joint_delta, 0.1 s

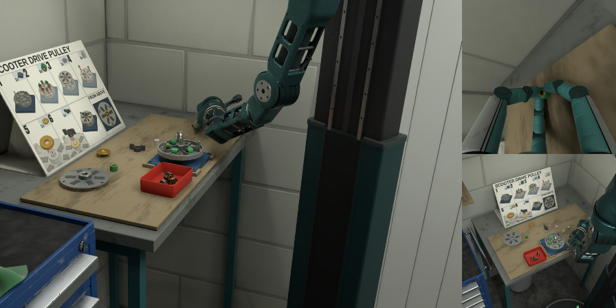R joints 93 13 45 -140 -51 -34, -68 -513 36, -48 -72 -50, 28 41 -87, 12, tips 0 -7 147, 16 9 151, -15 9 151. Torso joints 845. Base. Camera 1057 730 594, -66 -66 -37, -72 69 6

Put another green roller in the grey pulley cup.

R496484548531523462489t500500500i487492493m513493493 B500500500
